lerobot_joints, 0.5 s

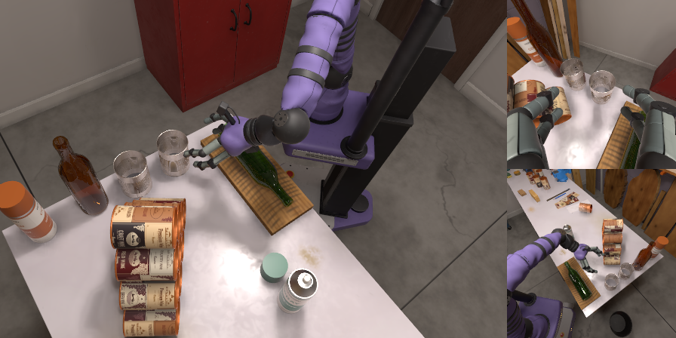R joints -51 17 27 101 119 -74 24, 383 392 221, 74 -14 -65, -22 -97 -4, 94, tips 19 -55 146, 18 54 147, -18 55 147, -18 -55 146. Torso joints 506. Camera 265 918 1000, -1 -52 -85, -98 -14 10
{"j1.pos": -50.6, "j2.pos": 17.2, "j3.pos": 26.6, "j4.pos": 101.2, "j5.pos": 119.3, "j6.pos": -73.6, "j7.pos": 24.2, "grip.pos": 74, "thumb_x.pos": 18.7, "thumb_y.pos": -55.1, "thumb_z.pos": 146.2, "index_x.pos": 18.4, "index_y.pos": 54.4, "index_z.pos": 146.7, "middle_x.pos": -18.4, "middle_y.pos": 54.6, "middle_z.pos": 146.7, "ring_x.pos": -18.4, "ring_y.pos": -54.8, "ring_z.pos": 146.4, "t1.pos": 505.7}

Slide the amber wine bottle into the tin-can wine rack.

{"j1.pos": -42.6, "j2.pos": 21.9, "j3.pos": 24.2, "j4.pos": 96.5, "j5.pos": 106.7, "j6.pos": -54.3, "j7.pos": 9.8, "grip.pos": 74, "thumb_x.pos": 18.7, "thumb_y.pos": -54.8, "thumb_z.pos": 146.2, "index_x.pos": 18.4, "index_y.pos": 54.7, "index_z.pos": 146.6, "middle_x.pos": -18.4, "middle_y.pos": 54.9, "middle_z.pos": 146.6, "ring_x.pos": -18.4, "ring_y.pos": -55.1, "ring_z.pos": 146.4, "t1.pos": 505.7}
